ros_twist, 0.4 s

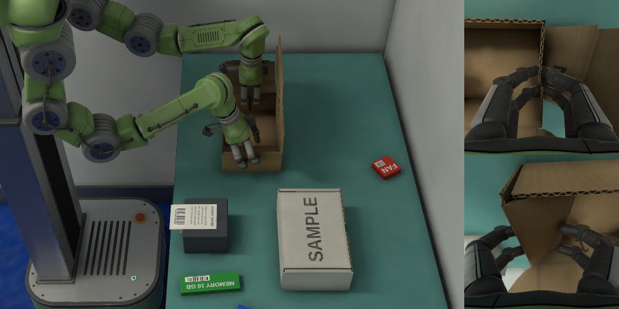R 533 -112 57, 41 1 -91, 2 100 2, 49, tips 18 -32 131, 18 33 130, -18 32 131, -18 -32 131. L 533 111 51, 0 3 -100, 2 100 3, 0, tips 18 3 144, 18 -11 146, -18 -6 145, -18 7 145. Base. Camera 465 -1310 1355, 1 68 -74, 100 -1 0

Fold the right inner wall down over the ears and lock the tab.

right_twist: {linear: {x: -0.002, y: 0.000, z: -0.005}, angular: {x: -0.01, y: -0.02, z: 0.01}}
right_gripper: {position: 0.048}
right_thumb: {thumb_x: 0.000, thumb_y: 0.000, thumb_z: 0.003}
right_index: {index_x: 0.000, index_y: 0.001, index_z: 0.003}
right_middle: {middle_x: 0.000, middle_y: -0.015, middle_z: 0.001}
right_ring: {ring_x: 0.000, ring_y: 0.000, ring_z: 0.000}
left_twist: {linear: {x: 0.000, y: 0.000, z: 0.000}, angular: {x: 0.00, y: 0.00, z: 0.00}}
left_gripper: {position: 0.000}
left_thumb: {thumb_x: 0.000, thumb_y: 0.000, thumb_z: 0.000}
left_index: {index_x: 0.000, index_y: 0.000, index_z: 0.000}
left_middle: {middle_x: 0.000, middle_y: 0.000, middle_z: 0.000}
left_ring: {ring_x: 0.000, ring_y: 0.000, ring_z: 0.000}
cmd_vel: {linear: {x: 0.000, y: 0.000}, angular: {z: 0.000}}
